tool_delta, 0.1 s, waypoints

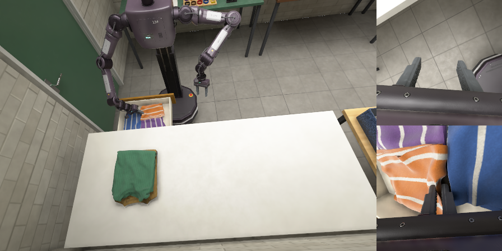R -534 1332 818, 57 82 10, -82 57 -4, 8. L 11 1113 830, 1 91 -40, -88 20 43, 60. Base. Camera 2014, -8 89 45, 100 9 0

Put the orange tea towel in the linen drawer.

R499502498500500500511 L499499500 B500500500
